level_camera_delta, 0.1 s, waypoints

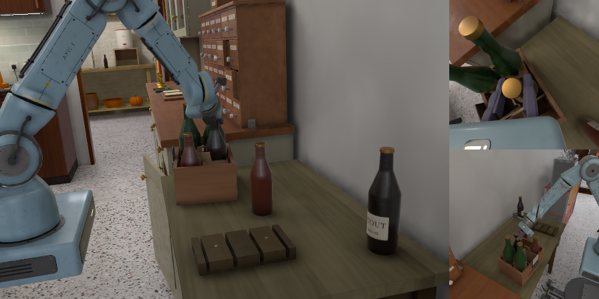R -32 244 1201, 25 61 75, 95 0 -31, 27. Base. Camera 467, -2 27 96, 100 6 0

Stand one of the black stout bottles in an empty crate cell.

R501500499500500500518 B500500500
